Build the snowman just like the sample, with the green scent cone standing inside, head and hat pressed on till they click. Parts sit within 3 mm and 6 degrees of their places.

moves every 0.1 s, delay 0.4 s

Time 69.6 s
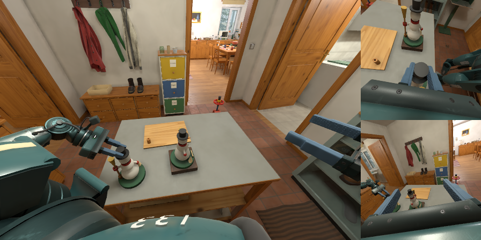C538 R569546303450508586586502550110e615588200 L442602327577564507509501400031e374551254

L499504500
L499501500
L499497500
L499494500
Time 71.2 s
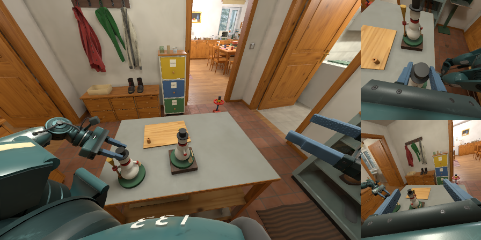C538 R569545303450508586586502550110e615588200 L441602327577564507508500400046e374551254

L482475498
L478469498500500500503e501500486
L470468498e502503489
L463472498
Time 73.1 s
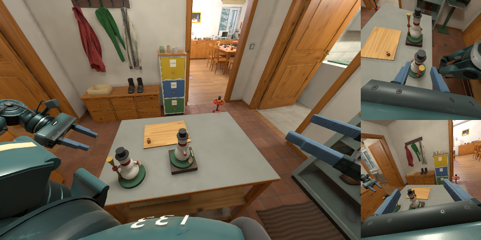C538 R569546303450508586586502550110e615588200 L418584325577564507508501400050e375550246

done
